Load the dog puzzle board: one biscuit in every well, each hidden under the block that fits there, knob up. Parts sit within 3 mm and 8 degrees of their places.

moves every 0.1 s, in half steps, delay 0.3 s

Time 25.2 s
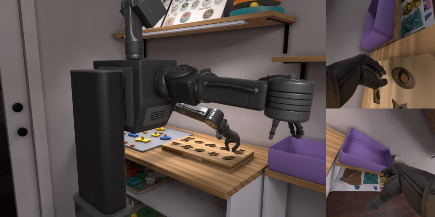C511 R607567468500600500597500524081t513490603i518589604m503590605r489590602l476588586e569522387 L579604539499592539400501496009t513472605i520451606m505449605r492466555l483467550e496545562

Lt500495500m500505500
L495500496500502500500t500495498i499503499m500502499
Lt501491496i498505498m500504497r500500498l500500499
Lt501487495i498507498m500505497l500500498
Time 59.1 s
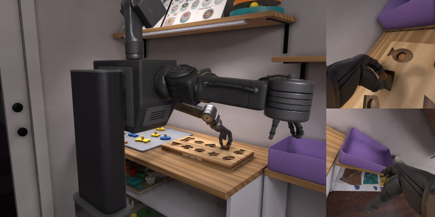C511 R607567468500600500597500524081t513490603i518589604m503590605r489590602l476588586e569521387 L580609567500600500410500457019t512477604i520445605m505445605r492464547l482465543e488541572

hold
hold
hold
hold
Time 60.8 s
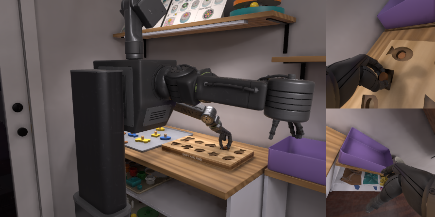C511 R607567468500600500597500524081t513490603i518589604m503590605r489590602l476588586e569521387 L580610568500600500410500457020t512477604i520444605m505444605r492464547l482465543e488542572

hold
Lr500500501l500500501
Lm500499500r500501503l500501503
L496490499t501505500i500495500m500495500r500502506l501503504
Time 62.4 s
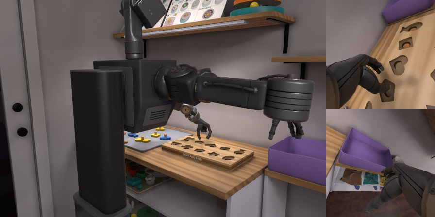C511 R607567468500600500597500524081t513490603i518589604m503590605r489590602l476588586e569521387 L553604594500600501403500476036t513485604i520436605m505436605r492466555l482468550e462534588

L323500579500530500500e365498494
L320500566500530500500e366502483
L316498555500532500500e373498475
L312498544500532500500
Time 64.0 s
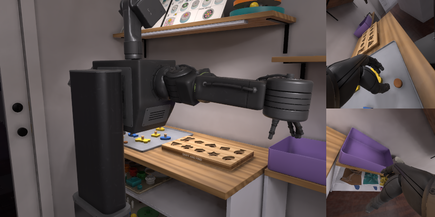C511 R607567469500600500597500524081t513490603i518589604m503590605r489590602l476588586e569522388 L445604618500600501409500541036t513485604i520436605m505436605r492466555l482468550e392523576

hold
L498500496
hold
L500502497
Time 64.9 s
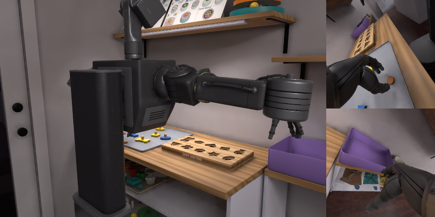C511 R607567469500600500597500524081t513490603i518589604m503590605r489590602l476588586e569522388 L442607617500600500410500543036t513485604i520436605m505436605r492466555l482468550e392523576

L498532499i500505500
L500518500t500496500i500505500m500505500
Lt500496500i500505500m500505500
Lt500496500
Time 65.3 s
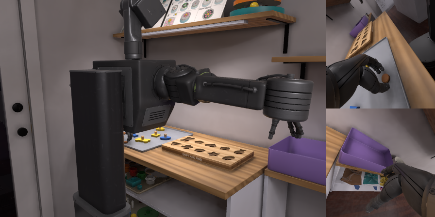C511 R607567469500600500597500524081t513490603i518589604m503590605r489590602l476588586e569522388 L442615617500600500410500543032t513483604i520439605m505439605r492466555l482468550e395527577

Lt500499500i500501500m500501500
Lt500495499i499502499m500502499r500500499l500499499
Lt501490497i499505498m500504498r500500497l500500498
Lt501489497m500505498l501500498
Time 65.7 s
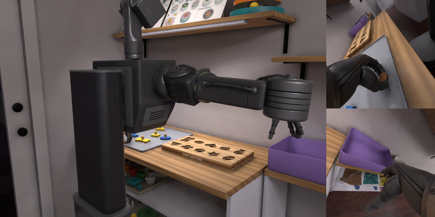C511 R607567469500600500597500524081t513490603i518589604m503590605r489590602l476588586e569522388 L442617617500600500410500543022t513479605i520444605m505444605r492466555l482468550e396528578

Lt501489497i499506499m500506498l501500498
Lr500500498l501500498
L500498497r500500498l500500498
L501498496r500500498l500500498
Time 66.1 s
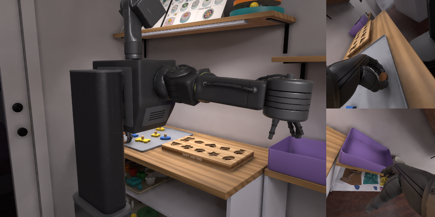C511 R607567469500600500597500524081t513490603i518589604m503590605r489590602l476588586e569522388 L442617617500600500410500543020t513477604i520445605m505445605r492466553l483467548e396528578

hold
Lr500500498l500500498
L500500497
hold
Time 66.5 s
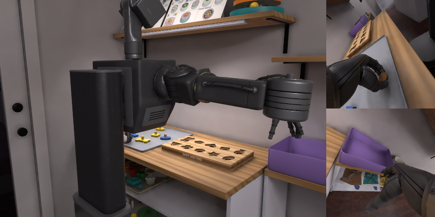C511 R607567469500600500597500524081t513490603i518589604m503590605r489590602l476588586e569522388 L442617617500600500410500543019t513477604i520445605m505445605r492466551l483467546e396528578

Lt500490497r499499498l500499499
hold
L498488499
L498470499
L513448500
L537430499r500499499l500499499
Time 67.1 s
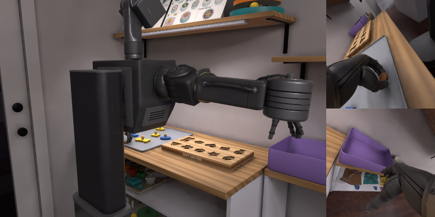C511 R607567469500600500597500524081t513490603i518589604m503590605r489590602l476588586e569522388 L442617616500600500410500543019t513477604i520445605m505445605r492465548l482466544e396528578

L576432496500502500500
L619448492500504500500
L653472484e556518536
L675488474498504499500e577524545
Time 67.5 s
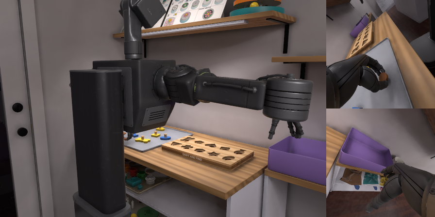C511 R607567469500600500597500524081t513490603i518589604m503590605r489590602l476588586e569522388 L444611617500600500410500543019t512477604i520445605m505445605r491465548l482466544e394525577

L685494459501504498500e587526546
L685494446501506498500e595528542
L684496432501506498500e601528537
L679496420e605526533
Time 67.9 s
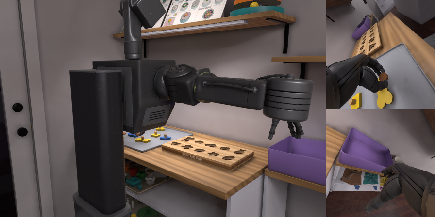C511 R607567469500600500597500524081t513490603i518589604m503590605r489590602l476588586e569521388 L466605615499600500411500545019t512477604i520445605m505445605r491464547l482465543e401527581

L673498407501504498500e612524528
L667498397500504497500e614518522
L658498384500506497500e619514516
L652498374e623512508
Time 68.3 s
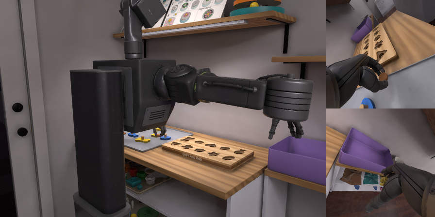C511 R607567469500600500597500524081t513490603i518589604m503590605r489590602l476588586e569521387 L496604605499600500412499548019t512477604i520445605m505445605r491464547l482465543e417532588

L638498368500504500500e624510501
L623500368500504500500e617508493
L603500375e608504489
L582500389500504497500e592502486
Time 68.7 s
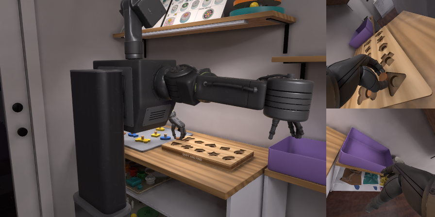C511 R607567469500600500597500524081t513490603i518589604m503590605r489590602l476588586e569521387 L523604588500600500413500550019t512477604i520445605m505445605r491464547l482465543e436534591

L557508415
L532520449
L512530476
L502530491
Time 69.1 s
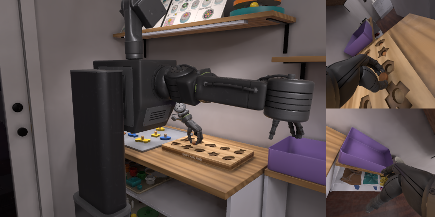C511 R608567468500600500597500524081t513490603i518589604m503590605r489590602l476588586e569522387 L542604568499600500414499552019t512477604i520445605m505445605r491464547l482465543e454535590

L498524499
L497516500
L497510500
hold
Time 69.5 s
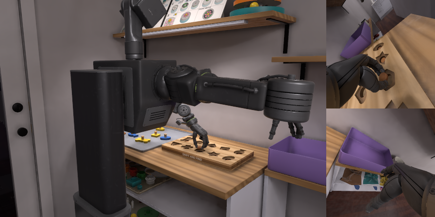C511 R607567468500600500597500524081t513490603i518589604m503590605r489590602l476588586e569522387 L546608561500600500415500552019t512477604i520445605m505445605r491464547l482465543e460537588

hold
hold
hold
hold
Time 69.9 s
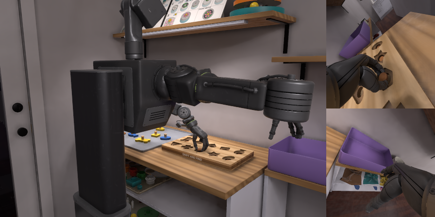C511 R607567468500600500597500524081t513490603i518589604m503590605r489590602l476588586e569522387 L547611561500600500415500552019t512477604i520445605m505445605r491464547l482465543e460539588

hold
L496498502
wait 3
Lt501492499i500504499m500504499
Lt500497500i500501500m500501500
Lt500501500i500499500m500499500
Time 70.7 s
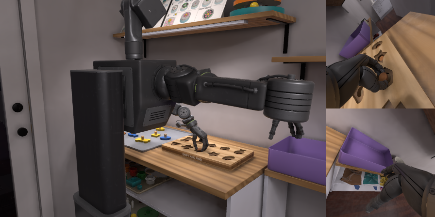C511 R607567468500600500597500524081t513490603i518589604m503590605r489590602l476588586e569522387 L546611561500600500415500552019t512477604i520445605m505445605r491464547l482465543e460539588

Li500498500m500499500
Lt500502500i500498500m500498500
Lt500502500i500498500m500498500
hold
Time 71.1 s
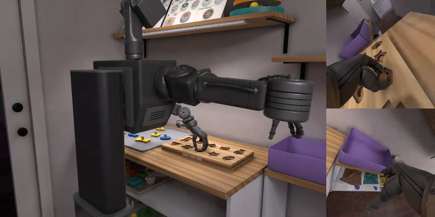C511 R607567468500600500597500524081t513490603i518589604m503590605r489590602l476588586e569522387 L546611561500600500415500552022t512479604i520444605m505444605r491464547l482465543e460539588

Lt500501500i500498500m500498500r500500501l500500501
L496496499t500501500i500497500m500497500r500501503l500501503
L497482500t500504500i500494500m500495500
L492466504500498500500r500501506l501501505
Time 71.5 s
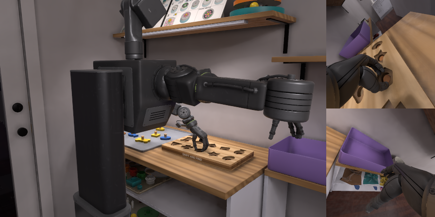C511 R607567468500600500597500524081t513490603i518589604m503590605r489590602l476588586e569522387 L546611561500600500415500552026t512480604i520442605m505442605r491464547l482465543e460539588

L472460524500484500500m500497500r500501504l500500503
L443466549500468500500r500500503
L411480579500450500500r500500502l500500501
L387490599500436500500e372474516
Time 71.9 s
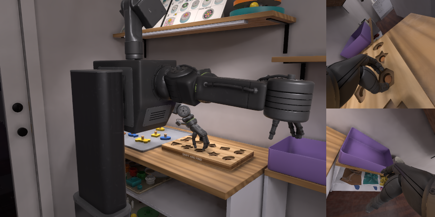C511 R608567468500600500597500524081t513490603i518589604m503590605r489590602l476588586e569522387 L546608562500600500414500552034t512484604i520437605m505437605r492466552l482467547e459537588

L370496613500426500500r500500502e357476506
L363498621500420500500l500500501
L358498624500418500500
L357500625500418500500
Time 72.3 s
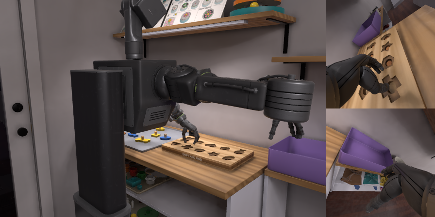C511 R607567468500600500597500524081t513490603i518589604m503590605r489590602l476588586e569522387 L532604575500600500403500526035t512484604i520436605m505437605r492466554l482467549e445533592

L357498628500416500500
L357500628500416500500
L357500628500416500500
L357500628500416500500
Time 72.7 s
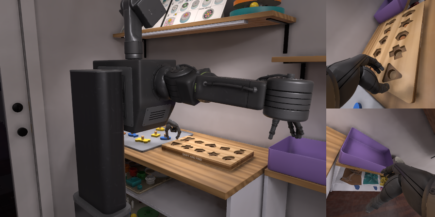C511 R607567468500600500597500524081t513490603i518589604m503590605r489590602l476588586e569521387 L510604595500600500402500481035t512484604i520436605m505437605r492466555l482466549e421530590

L357498628502416501500
L357498628502416501500
L357498628502416501500
L357500628500416500500
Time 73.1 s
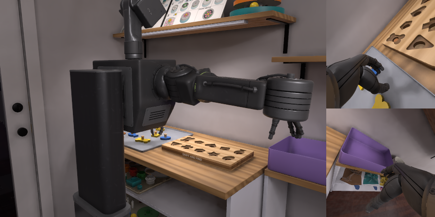C511 R607567468500600500597500524081t513490603i518589604m503590605r489590602l476588586e569521387 L487604616501600500422500438035t512484604i520436605m505437605r492466556l482466549e404528583

L357500628500416500500
L358500627502416501500e505498504
L365498622502420501500e518502513
L375498612502426501500
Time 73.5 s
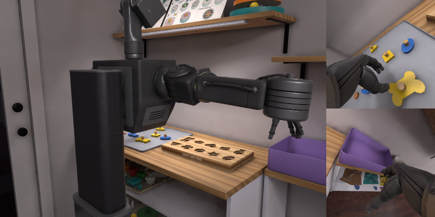C511 R607567469500600500597500524081t513490603i518589604m503590605r489590602l476588586e569521387 L464604637501600500458500409035t512484604i520436605m505437605r492466556l482466549e398525580

L393498598502436501500
L411500579502446501500
L438508555502462501500
L465516533502476501500
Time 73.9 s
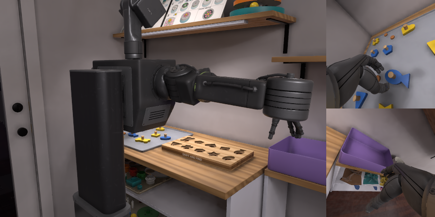C511 R607567469500600500597500524081t513490603i518589604m503590605r489590602l476588586e569521387 L442604657501600500501500400035t512484604i520436605m505436605r492466556l482466549e399525580

L483516514
hold
hold
L501500498500500500500
